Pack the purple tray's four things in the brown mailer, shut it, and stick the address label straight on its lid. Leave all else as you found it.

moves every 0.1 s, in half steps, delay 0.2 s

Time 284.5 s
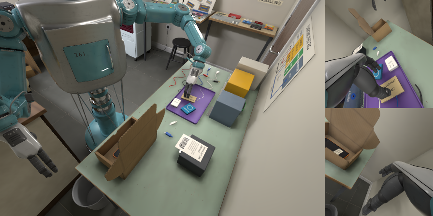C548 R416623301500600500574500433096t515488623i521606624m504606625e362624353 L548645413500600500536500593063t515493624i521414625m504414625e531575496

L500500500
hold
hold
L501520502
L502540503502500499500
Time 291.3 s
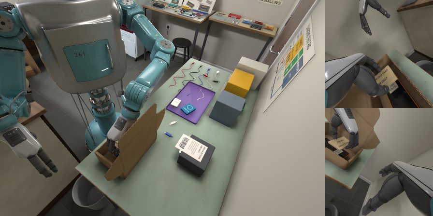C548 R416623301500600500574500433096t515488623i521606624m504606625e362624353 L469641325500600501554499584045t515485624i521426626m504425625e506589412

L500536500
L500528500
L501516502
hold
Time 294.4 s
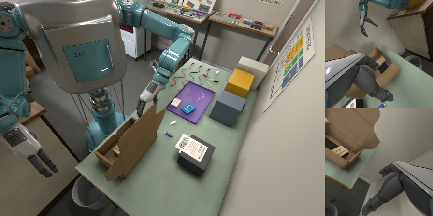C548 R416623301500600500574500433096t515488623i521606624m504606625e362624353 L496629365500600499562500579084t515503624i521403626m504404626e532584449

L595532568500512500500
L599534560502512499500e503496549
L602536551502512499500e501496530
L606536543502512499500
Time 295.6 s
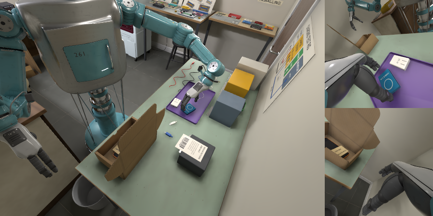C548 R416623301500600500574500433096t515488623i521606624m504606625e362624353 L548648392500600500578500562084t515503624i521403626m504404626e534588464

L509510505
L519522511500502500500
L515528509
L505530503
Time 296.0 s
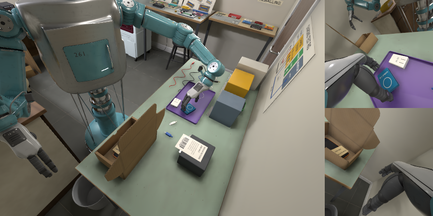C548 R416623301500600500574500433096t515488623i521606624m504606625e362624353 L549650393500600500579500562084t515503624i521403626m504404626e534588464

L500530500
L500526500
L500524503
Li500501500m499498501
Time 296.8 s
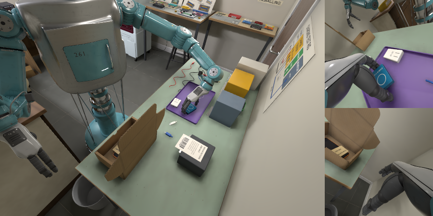C548 R416623301500600500574500433096t515488623i521606624m504606625e362624353 L550657394500600499579501561084t515503624i521404625m504403625e533591461

Lt500495500i500505500m500505500
Li500505500
Lt500496500i500505500m500506501
Lt500495500i500505500m500506501
Li500505500
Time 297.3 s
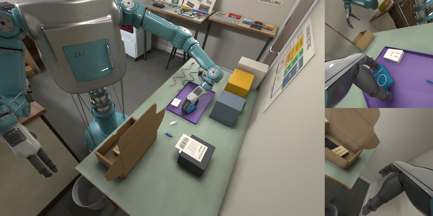C548 R416623301500600500574500433096t515488623i521606624m504606625e362624353 L550657393500600500579500561078t515500624i521408625m505405625e533591461

Lt500496500i500505500
Lt500496500i500505500m500505500
Lt500501500i501500500
Lm500505500
Li500499500m500505500
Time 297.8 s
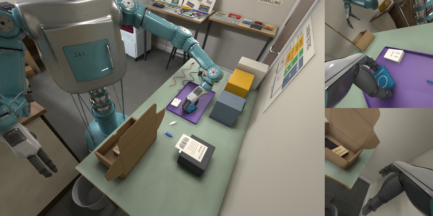C548 R416623301500600500574500433096t515488623i521606624m504606625e362624353 L550657393500600500579500561069t515496624i521413625m505409625e533591461

hold
Lm500505500
Lm500505500
hold
Lt500497500i500502500m500500501
Lt500491500i500506500m500501500
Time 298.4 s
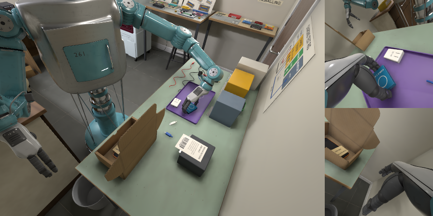C548 R416623301500600500574500433096t515488623i521606624m504606625e362624353 L550657393500600500579500561069t515497624i521412625m505413625e533591461

Lt500484500i500510500m500503500
L501504502t500483500i500511500m500505500
L501496502t501483500i500512500m500507500
L501486502t501484499
L500468500
L500456500t501483499e509476511
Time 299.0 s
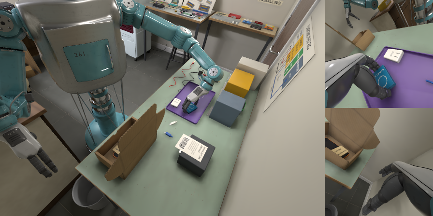C548 R416623301500600500574500433096t515488623i521606624m504606625e362624353 L551656394500600500579500561065t515494625i521415626m505414625e533591461

L500454500e509474511
L500458500
L500474500
hold
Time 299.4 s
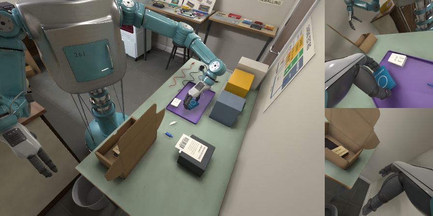C548 R416623301500600500574500433096t515488623i521606624m504606625e362624353 L550648394500600500579499561065t515494624i521415626m505414625e534587463

hold
hold
L488486497500482500500
L469472494500464500500
L447466491500454500500
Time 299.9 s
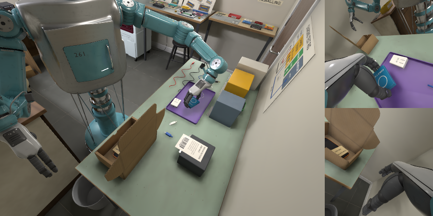C548 R416623301500600500574500433096t515488623i521606624m504606625e362624353 L551645394500600500579499561065t515494624i521415626m505414625e535586464

L426470485500450500500
L410478480498448501500
L400482477498446501500
L396484473500448503500
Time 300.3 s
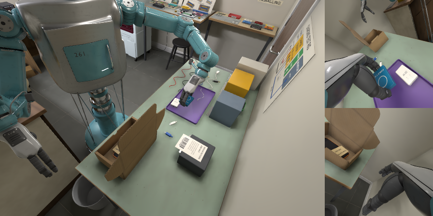C548 R416623301500600500574500433096t515488623i521606624m504606625e362624353 L540639391501600501556498583065t515494624i521415626m505414625e535582476

L395482468500450503500
L397482464498448501500
L402480458498446501500e503518439
L407478451498446501500e498524407
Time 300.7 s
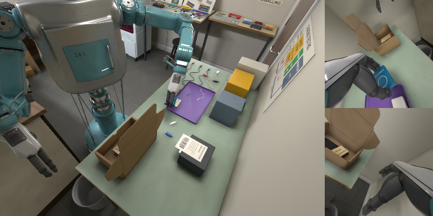C548 R416623301500600500574500433096t515488623i521606624m504606625e362624353 L518636386501600502521498598065t515494624i521415626m505414625e535581479

L412476444498444501500e487530385
L419476440497444500500e474532367
L423480436497446500500e456528358
L428490432500446500500e439524356
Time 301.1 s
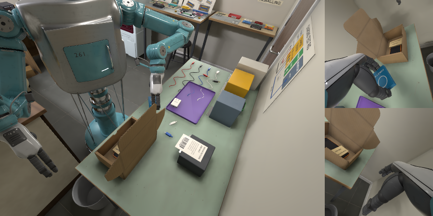C548 R416623301500600500574500433096t515488623i521606624m504606625e362624353 L498631376500600501481499598065t515494624i521415626m505414625e534586461

L431496430500446500500e424520363
L443506428500448500500e418516381
L459514426500452500500
L488518428500458500500
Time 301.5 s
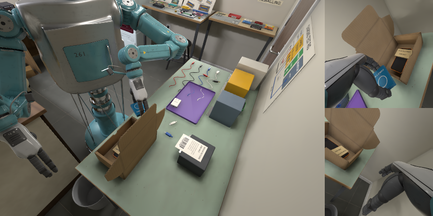C548 R416623301500600500574500433096t515488623i521606624m504606625e362624353 L482628361500600500444500583065t515494624i521415626m505414625e522591431

L513520433500464500500
L524532453500474500500
L520546471499486498500
L513566487499494498500
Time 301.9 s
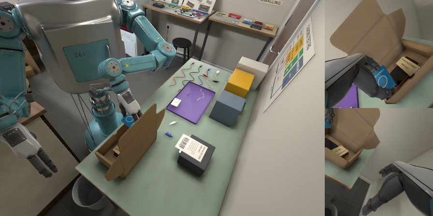C548 R416623301500600500574500433096t515488623i521606624m504606625e362624353 L479632346500600501420499560065t515494624i521415626m505414625e508593415

L506580498e493530511
L501572502e496526511
L503552500
L500538500
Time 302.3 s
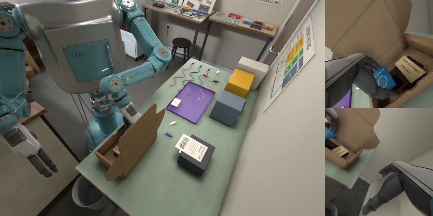C548 R416623301500600500574500433096t515488623i521606624m504606625e362625353 L481645342500600501416500555065t515494624i521415626m505414625e504598414

L500528500
L498516501
L500506500t502483499i499511499
hold
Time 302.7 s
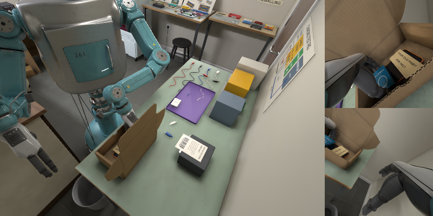C548 R416623301500600500574500433096t515488623i521606624m504606625e362625353 L481654342500600501416500555065t515494624i521415626m505414625e503602415

hold
L500500500t501486500i499508500m500505499
Lt500495500i500503500m500502500
Lt500501500i500499500m500499500
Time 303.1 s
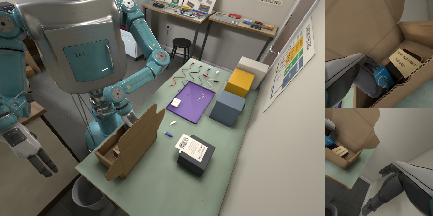C548 R416623301500600500574500433096t515488623i521606624m504606625e362625353 L481654342501600500416500555065t516495624i521415625m505414625e503602416

Lt500501500
Lt500502500i500498500m500498500
Lt500502500i500498500m500497500
Lt500504500i500494500m500494500
hold
Lt500501500
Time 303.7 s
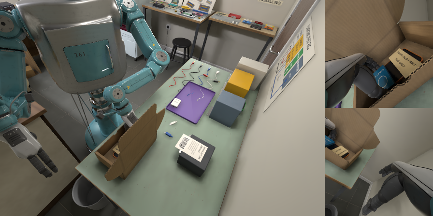C548 R416623301500600500574500433096t515488623i521606624m504606625e362625353 L481654342500600500416500555070t516497624i521412625m504412625e503602416

hold
L500496500
L500474500
L500448500
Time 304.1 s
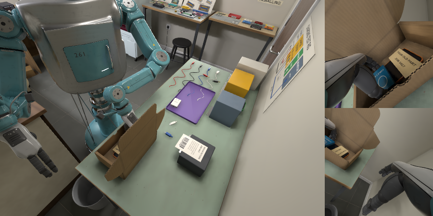C548 R416623301500600500574500433096t515488623i521606624m504606625e362625353 L481654342500600500416500555077t516500624i521407625m504407625e503602416

L498424501
L495414504e513460487
L489426509500502500500e511464491
L485450517500506500500e510476497
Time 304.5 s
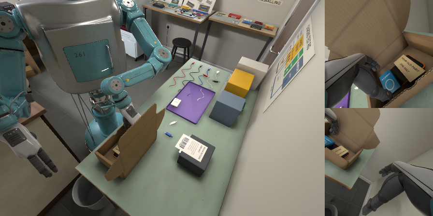C548 R416623301500600500574500433096t515488623i521606624m504606625e362625353 L481642342500600500416500555077t516499624i521407625m504407625e504599415

L478472533500514500500i500501500e522476508
L476484547501522502500e532480518
L492484557503530500500e547484537
L513482564503538500500
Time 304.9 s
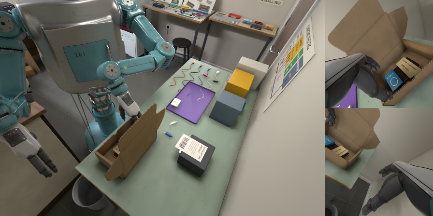C548 R416623301500600500574500433096t515488623i521606624m504606625e362624353 L477632347500600499421501561077t516499624i521408625m504407625e508592414

L539486569500544500500
L559498574501548502500
L567514575501550502500
L571526574500552500500
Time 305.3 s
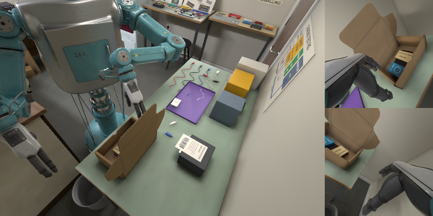C548 R416623301500600500574500433096t515488623i521606624m504606625e362624353 L482629361501600500442501581077t516499624i521408625m504407625e520589427

L577532571500552500500
L583532572501550502500
L589528573501550502500
L590526571501550502500
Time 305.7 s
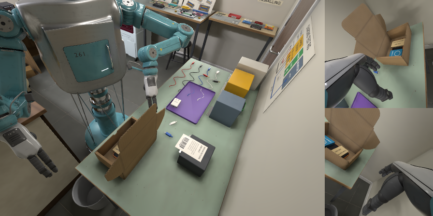C548 R416623301500600500574500433096t515488623i521606624m504606625e362624353 L498635377500600500477500597077t516499624i521408625m504407625e534587457

L591520566500550500500
L590518561500548500500
L586522557500546500500
L581526553500546500500
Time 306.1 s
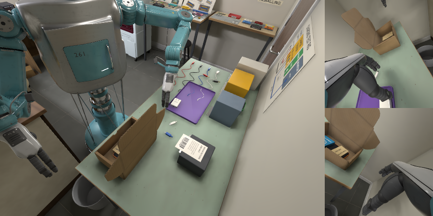C548 R416623301500600500574500433096t515488623i521606624m504606625e362624353 L517640392500600501513499599077t516499624i521408625m504407625e535579483

L565530543500542500500
L542534530500534500500
L520526515500520500500
L507512505499508498500
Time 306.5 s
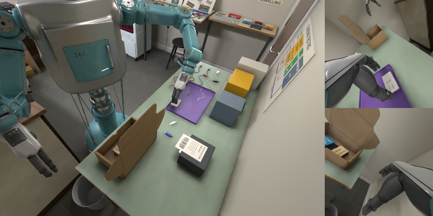C548 R416623301500600500574500433096t515488623i521606624m504606625e362624353 L532646403500600500543500590077t516499624i521408625m504407625e533577490

L500502500
hold
hold
L489512496
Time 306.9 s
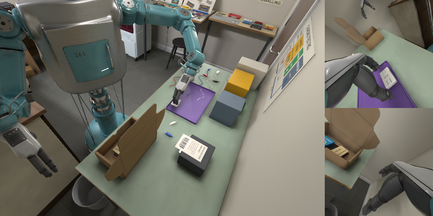C548 R416623301500600500574500433096t515488623i521606624m504606625e362624353 L534648404500600500548500587077t516499624i521408625m504407625e533578490

L480524491501498502500
L484530492
L493530498
L498530501
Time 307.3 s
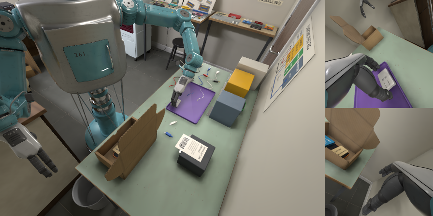C548 R416623301500600500574500433096t515488623i521606624m504606625e362624353 L531651403500600500548500588077t516499624i521408625m504407625e533579489

L500526500
L500516500
L500506500
L501506502502500499500m499500501
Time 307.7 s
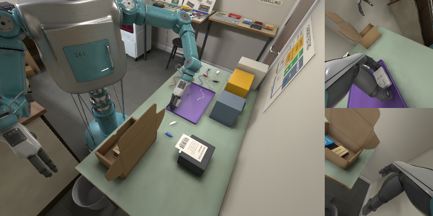C548 R416623301500600500574500433096t515488623i521606624m504606625e362624353 L531657402499600500548500588076t516499624i521408625m505408625e533581487

Lt499499500
hold
Lt500497500i500503500m499503500
Lt500495500i500505500m500505500
Lt500495500i500505500
Lt500494500i500505500m500505500
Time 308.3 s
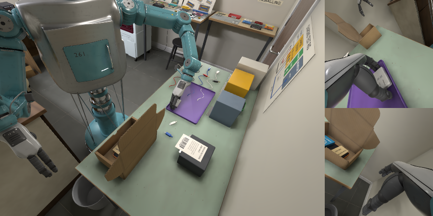C548 R416623301500600500574500433096t515488623i521606624m504606625e362624353 L531657402500600499548501588075t515499624i521409625m504408625e533582487

Lt500494500i500505500m500505500
L500506503t500494500i500506500m500505500
Lt500494500m500505500
Lt500494500i500506500m500505500
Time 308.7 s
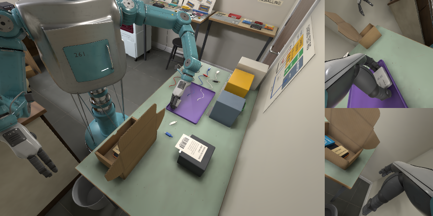C548 R416623301500600500574500433096t515488623i521606624m504606625e362624353 L531657402500600500548500588067t515495624i521413625m504413625e533582487

Lt500494500m500505500
Lt500499500i500505500m500500501
Lt500497500i500502500
Lt500490500i500505500m500502500
Lt501484499i500509500m500504500
Lt501482498i500510499m500505499
L500504503t501482498i500511499m500506499
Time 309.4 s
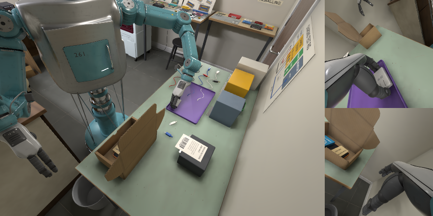C548 R416623301500600500574500433096t515488623i521606624m504606625e362624353 L531657402500600500548500588058t515490624i521418625m504417625e533582487

L500496503m500507499
L501486502
L502468499
L500456500
L500454500
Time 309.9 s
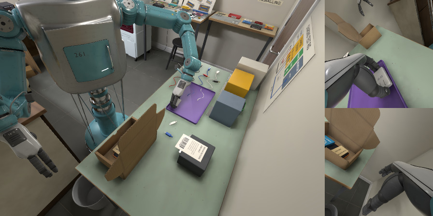C548 R416623301500600500574500433096t515488623i521606624m504606625e362624353 L531656403500600500548500588057t515489624i521418625m504417625e533581487

L500460500
L500476500
hold
L500498500
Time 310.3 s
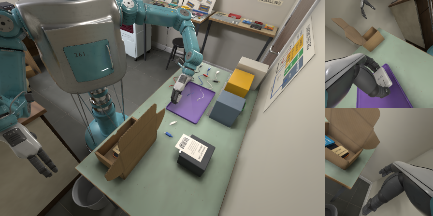C548 R416623301500600500574500433096t515488623i521606624m504606625e362624353 L531647403500600500548500588057t515489624i521418625m504417625e533578489

hold
L498498497
L482486484
L464472467e507492479
L439466446
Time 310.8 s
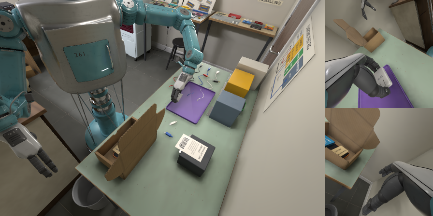C548 R416623301500600500574500433096t515488623i521606624m504606625e362624353 L531645402500600500548500588057t515489624i521418625m504417625e533578489

L420466428
L411468417
L413466413
L416466411e503502401
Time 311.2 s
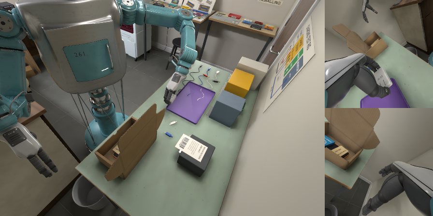C548 R416623301500600500574500433096t515488623i521606624m504606625e362624353 L519639392500600500548499588057t515489624i521418625m504417625e535578481

L419468411
L421470407
L420476405
L418486404
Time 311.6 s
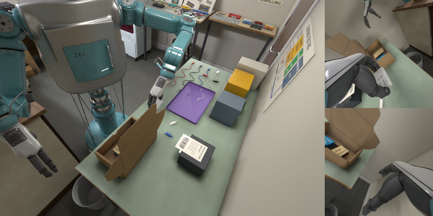C548 R416623301500600500574500433096t515488623i521606624m504606625e362625353 L501632372500600501548499588057t515489624i521418625m504417625e536579460

L420498403498502501500
L423510403e447506394
L428518404497504500500e436506397
L444518404499506498500e431508410
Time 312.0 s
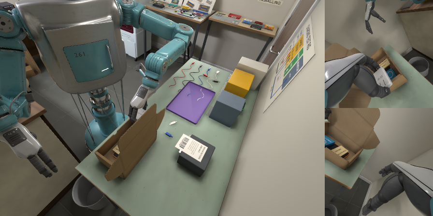C548 R416623301500600500574500433096t515488623i521606624m504606625e362624353 L483629352500600501548499588057t515489624i521418625m504417625e528581436

L461518409499508498500e429510424
L481522431498508501500e442512446
L498530456498506501500
L505552478
